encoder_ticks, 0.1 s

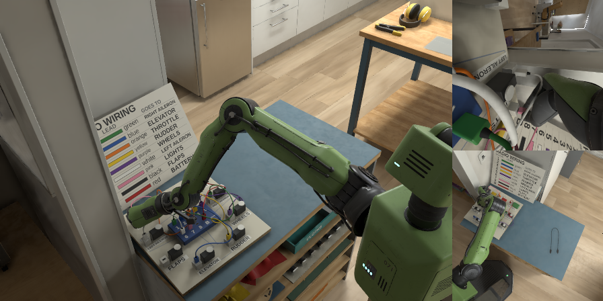R joints -50 118 97 -40 72, 529 -584 938, 19 -79 -59, 97 25 -2, 0, tips 13 35 124, 16 56 126, 7 45 63, -10 43 55. Torso joints 662. Base. Camera 605 331 1941, -30 -69 -66, -90 43 -4
1480,3390,3149,1598,2871,0,13,35,124,16,56,126,7,45,63,-10,43,55,662,0,0,2048

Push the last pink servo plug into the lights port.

1465,3393,3143,1603,2877,0,18,65,111,23,22,109,7,45,63,-10,43,55,662,0,0,2048
